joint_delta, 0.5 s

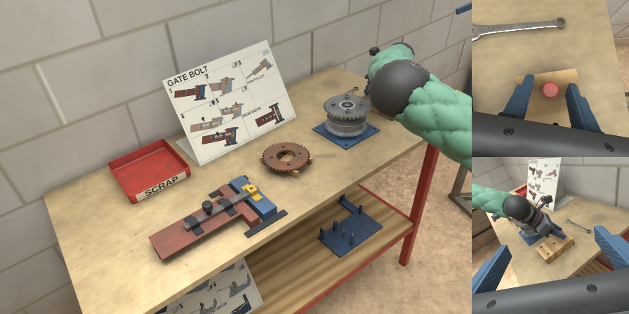R joints 22 50 39 122 -82 88 -5, 565 -549 292, 74 62 -27, 62 -78 -7, 110. L joints 113 -3 -111 85 -92 48 54, 789 -363 60, 42 -35 -84, -65 -76 -1, 43. Torso joints 482. Base. Camera 423 875 767, 52 -59 -62, -81 -58 -12

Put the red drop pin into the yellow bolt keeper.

L499501501501500498501457 B500500500
